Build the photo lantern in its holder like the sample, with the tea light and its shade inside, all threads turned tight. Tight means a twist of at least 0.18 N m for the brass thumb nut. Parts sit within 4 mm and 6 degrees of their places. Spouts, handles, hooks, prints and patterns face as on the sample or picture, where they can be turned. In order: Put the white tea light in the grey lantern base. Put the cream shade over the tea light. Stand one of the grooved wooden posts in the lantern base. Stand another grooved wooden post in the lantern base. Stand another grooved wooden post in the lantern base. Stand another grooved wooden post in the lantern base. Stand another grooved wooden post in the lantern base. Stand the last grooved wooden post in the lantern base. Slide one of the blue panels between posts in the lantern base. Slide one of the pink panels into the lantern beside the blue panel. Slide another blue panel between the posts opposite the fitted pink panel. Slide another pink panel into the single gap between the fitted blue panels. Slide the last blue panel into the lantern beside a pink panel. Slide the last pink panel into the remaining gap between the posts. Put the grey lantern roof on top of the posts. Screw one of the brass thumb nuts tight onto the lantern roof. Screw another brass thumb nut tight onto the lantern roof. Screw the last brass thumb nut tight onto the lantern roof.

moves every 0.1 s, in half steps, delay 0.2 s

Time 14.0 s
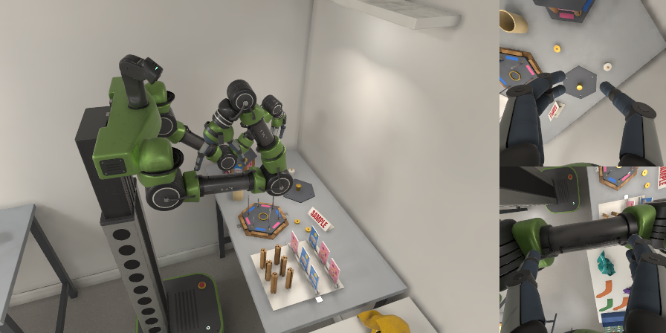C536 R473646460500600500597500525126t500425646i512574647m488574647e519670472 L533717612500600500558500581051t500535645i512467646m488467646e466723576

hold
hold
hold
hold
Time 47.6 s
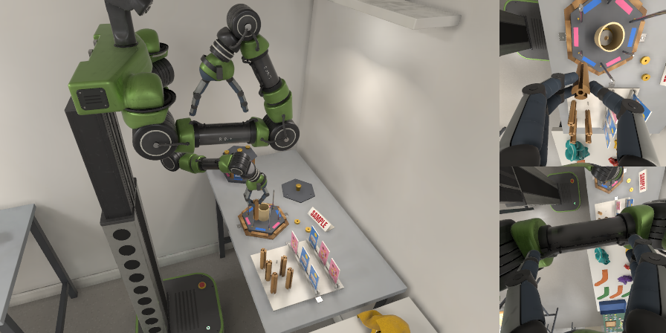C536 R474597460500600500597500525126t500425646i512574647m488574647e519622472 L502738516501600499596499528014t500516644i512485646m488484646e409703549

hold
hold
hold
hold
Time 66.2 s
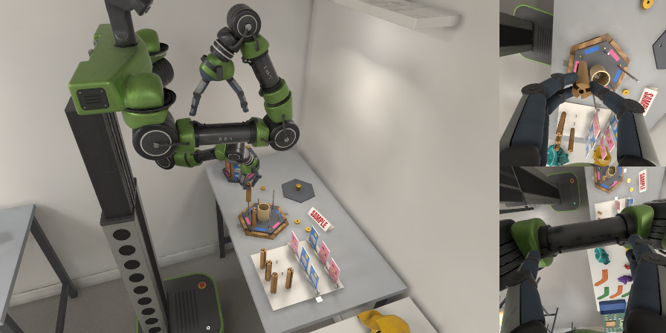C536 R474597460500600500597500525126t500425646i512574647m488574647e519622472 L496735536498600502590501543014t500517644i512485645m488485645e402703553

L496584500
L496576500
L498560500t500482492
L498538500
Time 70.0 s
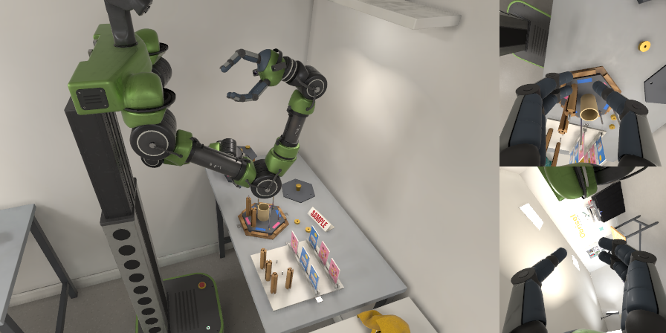C536 R489566437417495445516593468040t500471646i512528647m488528647e503666456 L487747558500600500583500556029t500524645i512477647m488477647e386702554

R675496459464446597500t500515496i500488497m500488497
R680522464472442595500t500503499i500497499m500497499
R680550472482442592500t500495502i500503501m500503501
R677576481490442589500
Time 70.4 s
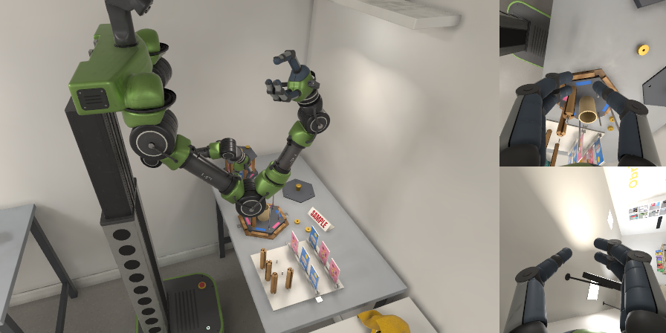C536 R519560428454441434477580444021t500481643i512520645m488520645e491680450 L487747559500600500583500556029t500524645i512477647m488477647e386702553

R668598487498444587500
R654620493501446584500
R638638498507450582500
R623652501511452579500
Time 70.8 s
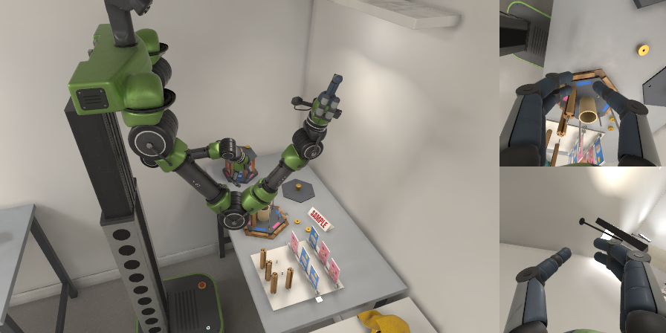C536 R551573425513427432461559429034t500474646i512525647m488525647e478689447 L487747559500600500583500556029t500524645i512477647m488477647e386702553

R603664507517454577500
R585676511521458576500
R565686514523462574500
R548692518525466574500
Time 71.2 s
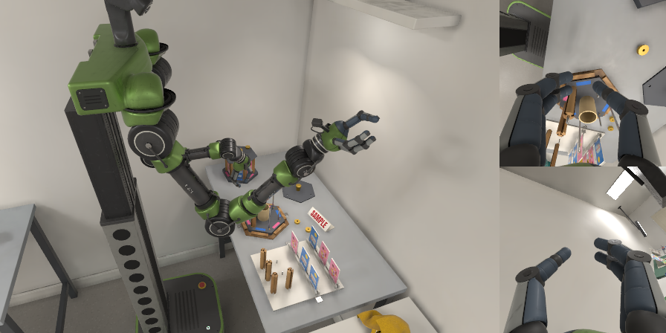C536 R574600425561449439458545421034t500474646i512525647m488525647e467695445 L487747559500600500583500556029t500524645i512477647m488477647e386702553

R528694522527468574500
R508696525527470574500
R488696529529474574500
R471694531529476574500
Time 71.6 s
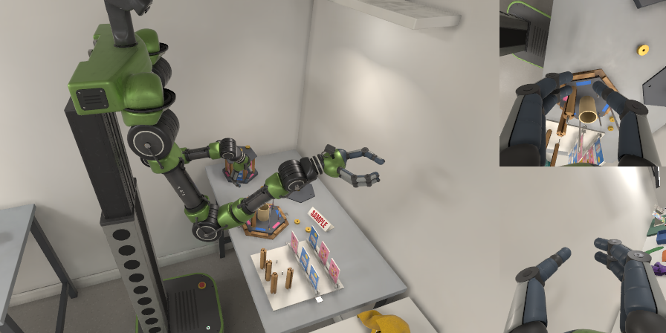C536 R583634429586490450457538418034t500474646i512525647m488525647e457699445 L487747559500600500583500556029t500524645i512477647m488477647e387702553

R451690532531478574500
R433684534531482574500
R436648530525486562500
R455588518515492539500
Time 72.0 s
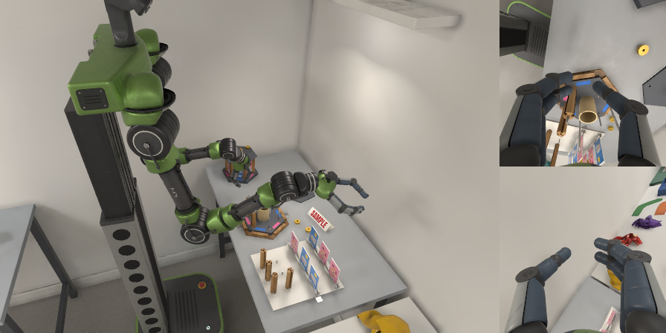C536 R578669434586536465453533418034t500474646i512525647m488525647e447701444 L487747559500600500583500556029t500524645i512477647m488477647e387702553

R481536508
hold
hold
hold
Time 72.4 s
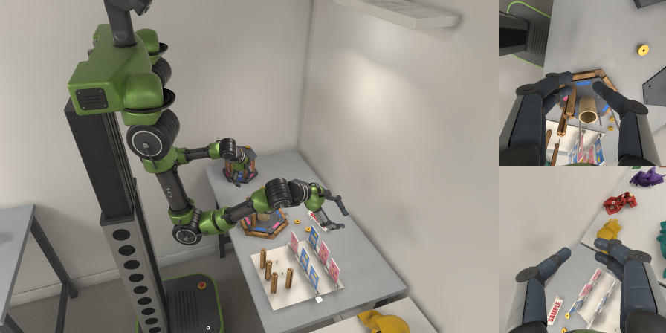C536 R571685438578557473450529419034t500474646i512525647m488525647e444702444 L487747559500600500583500556029t500524645i512477647m488477647e387702553

hold
hold
R496496498
R494496499
hold
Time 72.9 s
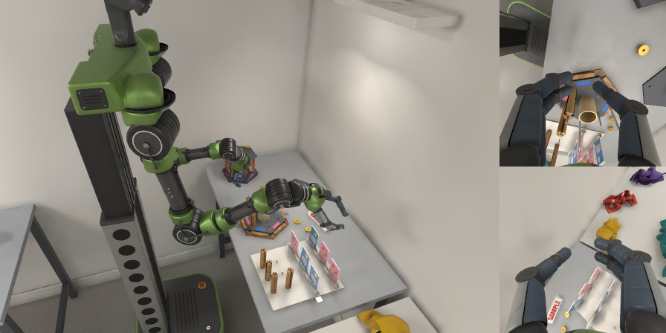C536 R571685437577557473450529419034t500474646i512525647m488525647e445702444 L487747559500600500583500556029t500524645i512477647m488477647e387702553

hold
hold
R461552513508496525500
R422606527516492551500
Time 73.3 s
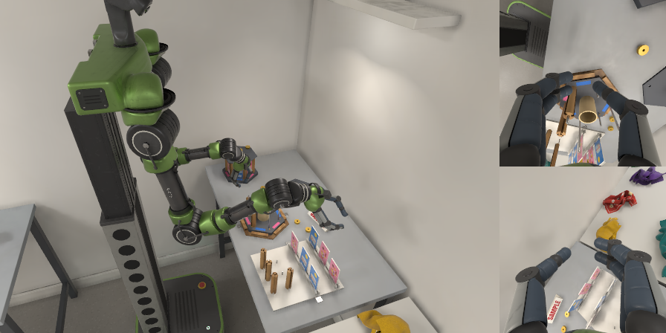C536 R571684437577557473450529419034t500474646i512525647m488525647e444702444 L487747559500600500583500556029t500524645i512477647m488477647e387702553

R383640534524490570500
R363638536527492574500
R346626533525492576500
R338612532523494578500
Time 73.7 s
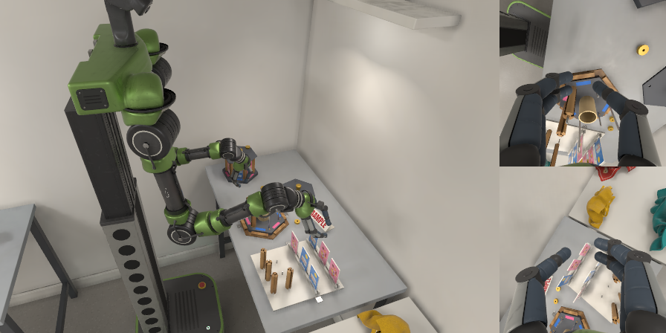C536 R554705442555582484445521419034t500474646i512525647m488525647e437703445 L487747559500600500583500556029t500524645i512477647m488477647e387702553

R344592528519496575500
R357574522516498567500
R389564516512498551500
R421568511507498536500
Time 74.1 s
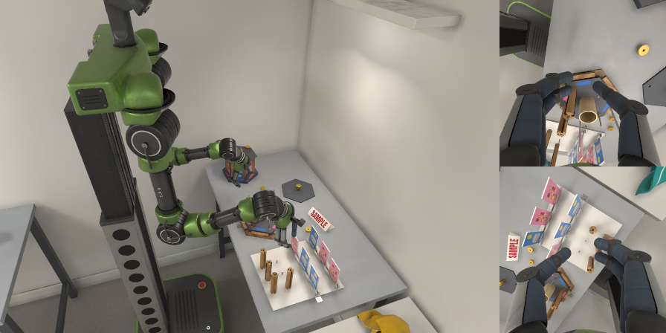C536 R527723448516599496442506419034t500474646i512525647m488525647e429703446 L487747559500600500583500556029t500524645i512477647m488477647e387702553

R454588506504500520500
R478608502
R492612501
R496602500
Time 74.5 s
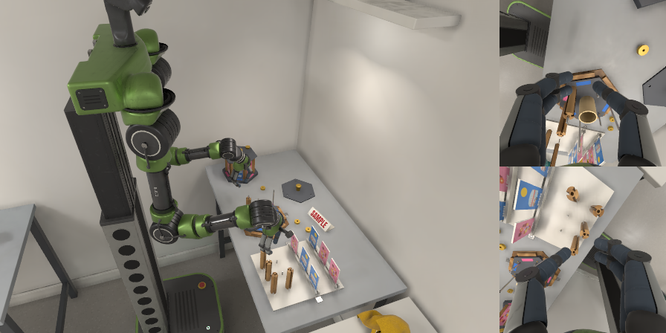C536 R517737449500600499441500419034t500474646i512525647m488525647e424703446 L487747559500600500583500556029t500524645i512477647m488477647e387702553

R498572500
R498542500
hold
hold
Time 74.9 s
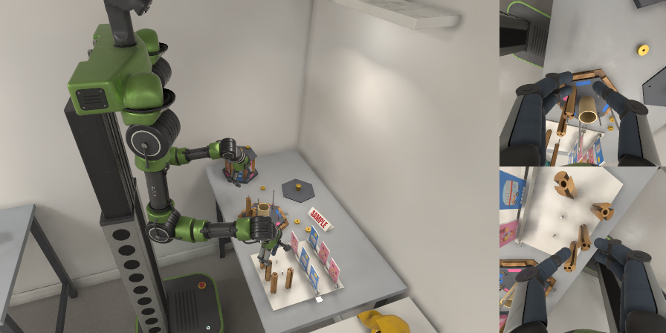C536 R517751449500600500441499419034t500474646i512525647m488525647e421703447 L487747559500600500583500556029t500524645i512477647m488477647e387702553

hold
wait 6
R498510500500506500500
R498524500502512500500
R496538500502514500500
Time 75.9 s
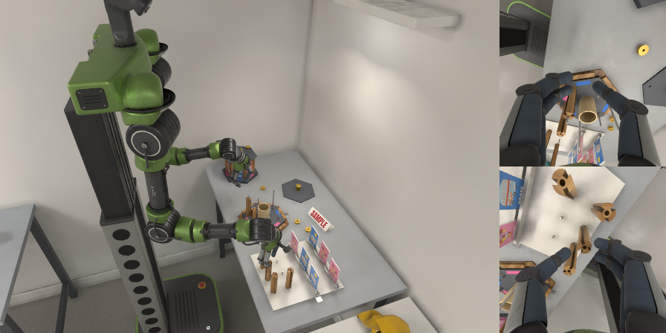C536 R517752449500600499441500419034t500474646i512525647m488525647e421703447 L487747559500600500583500556029t500524645i512477647m488477647e387702553

R496542500500512500500t500505500i500496500m500496500
R498534500t500513500i500488500m500488500
R498520500t500510500i500491500m500491500
Rt500507498i500495499m500495499
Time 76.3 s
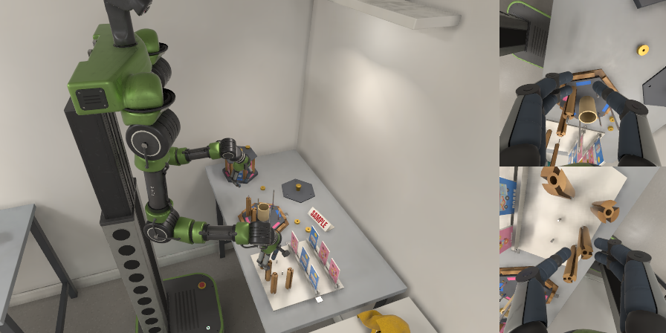C536 R516758449500600500435500424030t500476646i512523647m488523647e420702447 L487747559500600500583500556029t500524645i512477647m488477647e387702553

R498502500t500513494i500490496m500490496
Rt500520490i500484493m500484493
Rt500520490i500483493m500483493
hold
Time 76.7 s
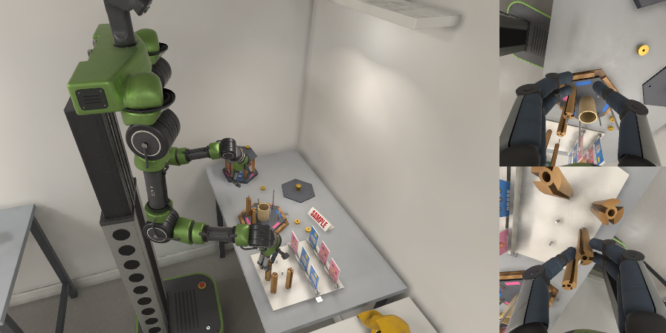C536 R517760449500600500435500424016t500484645i512517646m488517646e420702447 L487747559500600500583500556029t500524645i512477647m488477647e387702553

Ri500483494
hold
Rt500518492
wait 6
R500492502
R500480502
R500460504
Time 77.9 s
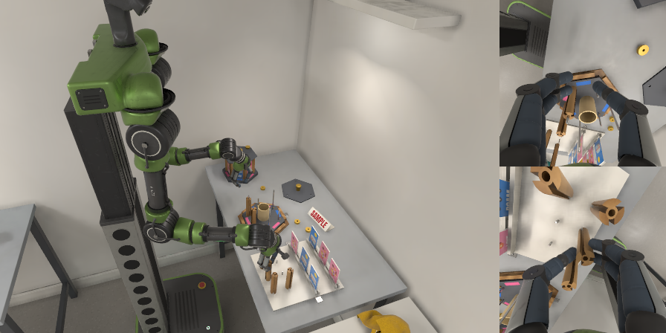C536 R517760449500600500435499424015t500485644i512517646m488517646e420702447 L487747559500600500583500556029t500524645i512477647m488477647e387702553

R499438506502498500500
R501410516502496500500
R502390528502494500500
R506384548500492500500
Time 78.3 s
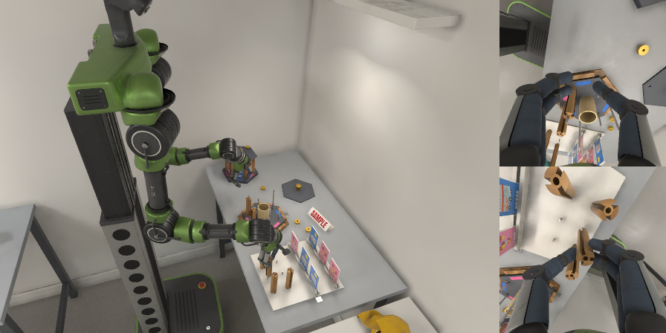C536 R517751451500600500436500423014t500485644i512517646m488516646e420702447 L487747559500600500583500556029t500524645i512477647m488477647e387702553

R510390567500490500500
R516418595500490500500
R520450617500490500500
R524480634502490500500
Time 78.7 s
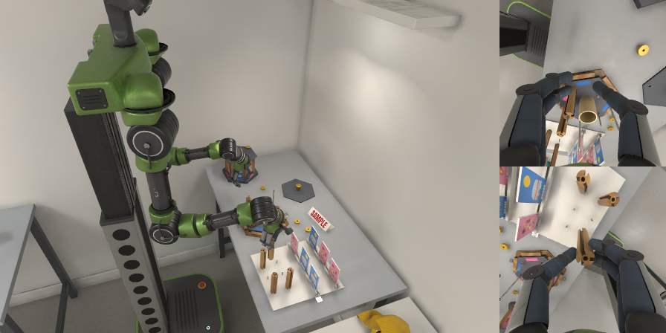C536 R519733461500600500440500420014t500485644i512517646m488516646e426703446 L487747559500600500583500556029t500524645i512477647m488477647e387702553

R527498644502490500500
R527508648502490500500
R527512650502490500500
R525514650502490500500i500482492m500483493
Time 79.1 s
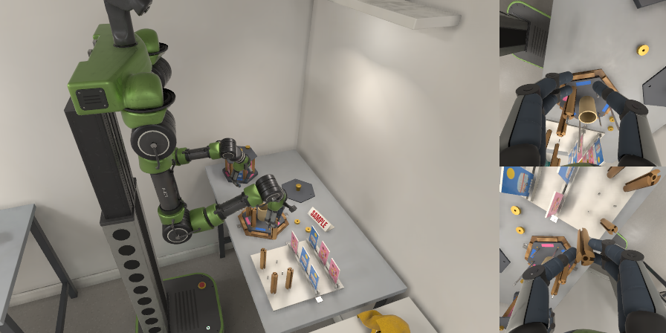C536 R524731485500600500445500417014t500485644i512517646m488516646e436703447 L487747559500600500583500556029t500524645i512477647m488477647e387702553

R525514650502490500500
R527514646502490500500
R526516640502490498500
R523520620502492498500
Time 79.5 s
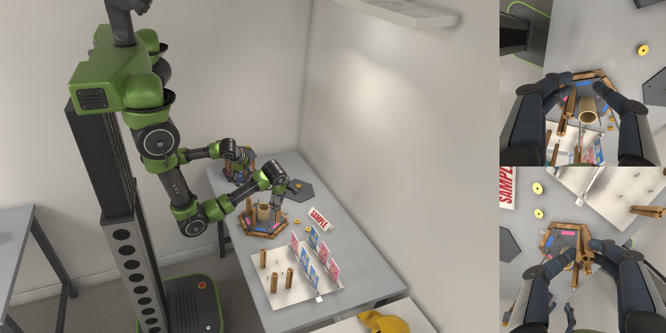C536 R529733510499600500450499414014t500485644i512516646m488516646e447701455 L487747559500600500583500556029t500524645i512477647m488477647e387702553

R516522593502494498500
R509518557502496500500
R502514528
L498498498
